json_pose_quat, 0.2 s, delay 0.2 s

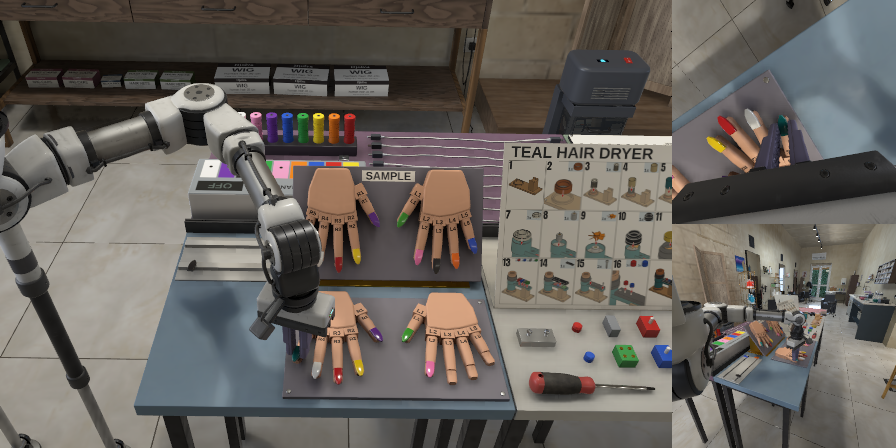R 718 -59 897, 0 0 -100, -97 22 0, 12. Base. Camera 823 -661 1665, -6 77 -64, 100 9 2
{"arm": {"position": [0.718, -0.059, 0.897], "rotation": [0.002, -0.623, 0.782, 0.002], "gripper": 0.012}, "base": [0.000, 0.000, 0.000]}

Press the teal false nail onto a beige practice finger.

{"arm": {"position": [0.718, -0.059, 0.886], "gripper": 0.000}}
